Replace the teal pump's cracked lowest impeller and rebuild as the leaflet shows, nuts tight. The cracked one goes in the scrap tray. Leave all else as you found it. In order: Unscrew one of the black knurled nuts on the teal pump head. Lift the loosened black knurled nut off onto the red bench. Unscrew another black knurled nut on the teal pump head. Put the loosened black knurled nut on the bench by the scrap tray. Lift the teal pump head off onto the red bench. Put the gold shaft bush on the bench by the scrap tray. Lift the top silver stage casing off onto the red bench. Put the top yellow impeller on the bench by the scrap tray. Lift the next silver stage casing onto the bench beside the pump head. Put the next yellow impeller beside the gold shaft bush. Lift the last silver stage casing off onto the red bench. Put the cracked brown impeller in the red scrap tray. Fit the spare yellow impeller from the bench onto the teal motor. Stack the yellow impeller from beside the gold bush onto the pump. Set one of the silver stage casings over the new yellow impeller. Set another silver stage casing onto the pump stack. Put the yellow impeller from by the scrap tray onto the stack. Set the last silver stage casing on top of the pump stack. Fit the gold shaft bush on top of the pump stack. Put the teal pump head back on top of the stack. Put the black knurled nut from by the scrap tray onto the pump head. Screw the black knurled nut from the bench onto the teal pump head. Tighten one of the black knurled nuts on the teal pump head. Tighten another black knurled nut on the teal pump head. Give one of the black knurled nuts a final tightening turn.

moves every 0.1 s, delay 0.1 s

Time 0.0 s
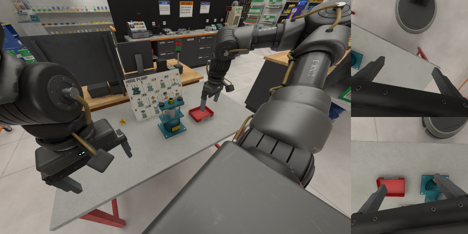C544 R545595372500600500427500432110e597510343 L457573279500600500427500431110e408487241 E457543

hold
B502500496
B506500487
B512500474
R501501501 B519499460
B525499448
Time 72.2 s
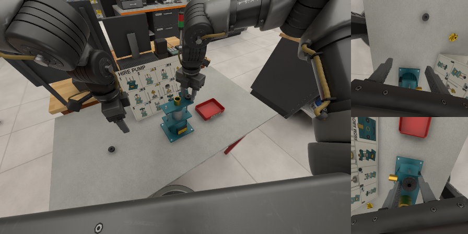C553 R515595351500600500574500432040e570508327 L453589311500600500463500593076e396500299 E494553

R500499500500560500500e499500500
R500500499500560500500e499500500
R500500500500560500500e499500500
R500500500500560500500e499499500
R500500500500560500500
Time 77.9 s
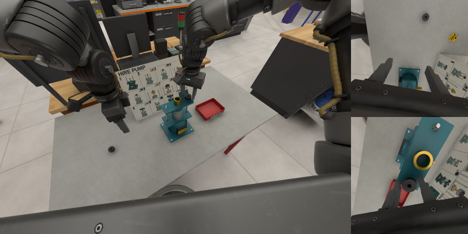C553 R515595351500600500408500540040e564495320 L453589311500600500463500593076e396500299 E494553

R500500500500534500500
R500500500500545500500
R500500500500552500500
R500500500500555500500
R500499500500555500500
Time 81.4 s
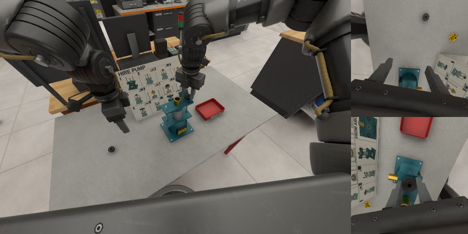C553 R515595351500600500588500452030e568504326 L453589311500600500463500593076e396500299 E494553

R500500500500444500500
R500500500500445500500
R500500500500445500500e496489493
R500500500500445500500
R500500500500444500500
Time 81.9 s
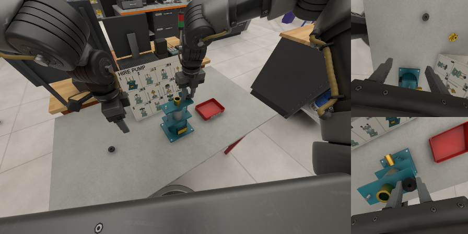C553 R515595351500600500590500544030e566499323 L453589311500600500463500593076e396500299 E494553

R500500500500445500500e500497499
R500500500500445500500
R500500500500445500500e502501501
R500500500500445500500
R500500500500445500500e501501500
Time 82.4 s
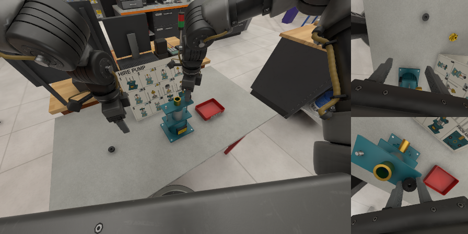C553 R515595351500600500515500599030e565497322 L453589311500600500463500593076e396500299 E494553

R500500500500444500500e501501500
R500500500500444500500
R500500500500445500500e500501501
R500500499500450500500
R500500500500457500500
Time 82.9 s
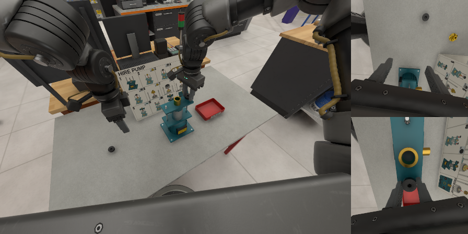C553 R515595351500600500428500569030e565497321 L453589311500600500463500593076e396500299 E494553

R500499500500470500500
R500498500
R500497500
R500498500500500500500
hold
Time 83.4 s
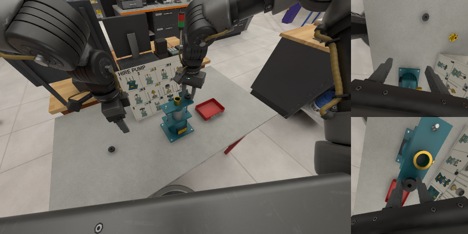C553 R515594351500600500409500541030e564496320 L453589311500600500463500593076e396500299 E494553

hold
R500493500 L502492501e503492496
R502485500500502500500 L506484504
R511476503500506500500 L518477511500499500500
R523474507500511500500 L530476518500497500500
R539479514500517500500 L541480526500496500500
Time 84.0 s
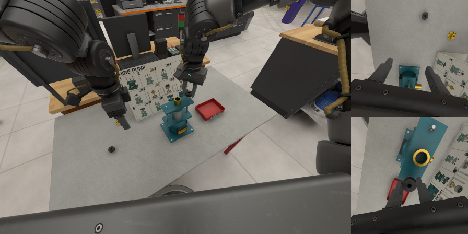C553 R517589351500600500410500543030e566493319 L456584313500600500463500593076e399496298 E494553

R551488518499522500500 L548486531500496500500
R557497521499525500500e541510501 L551493533500496500500e554497514
R557502521500526500500e542516503 L550497533500496500500e556499512
R556506520500528499500e541522505 L549500533501496500500
R556508519500530499500e537521503 L548503532501496500500
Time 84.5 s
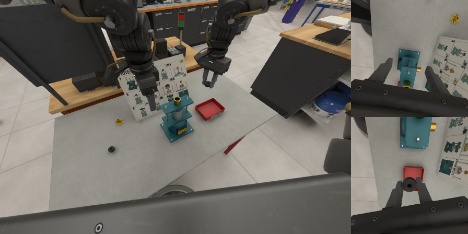C553 R540583360499600499432500573030e584494317 L479577328500600499456501590076e423493303 E494553

R555514519500531499500 L547509530501496500500
R554519520500531499500 L543515528500496500500
R551525518500531499500 L531524521
R548530517501532500500 L517531513
R543536515501532500500 L506536506501499499500
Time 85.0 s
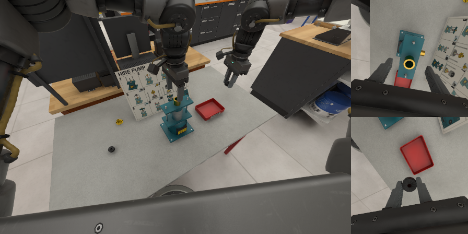C553 R567591370499600499479501598030e599505318 L500583342499600499451501587076e449501308 E494553

R538541514501531499500 L501536502
R533547512500530499500e515541509 L499531500
R527551510500528500500 L500522500
R522555508500527500500 L500513500
R517557506501525500500 L500506499501500500472
